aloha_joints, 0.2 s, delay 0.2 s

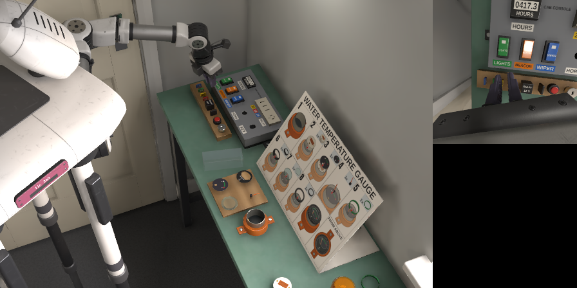R joints -57 101 97 105 88 71 -38, 777 37 83, 19 -3 -98, -17 -98 0, 13. Torso joints 612. Base. Camera -347 -982 1514, 49 44 -76, 64 -77 -3
[-0.991, 1.769, 1.700, 1.825, 1.531, 1.244, -0.663, 0.11, 0.612, 0.000, 0.000, 0.000]

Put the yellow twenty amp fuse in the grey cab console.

[-1.116, 1.714, 1.696, 1.913, 1.548, 1.170, -0.295, 0.11, 0.612, 0.000, 0.000, 0.000]
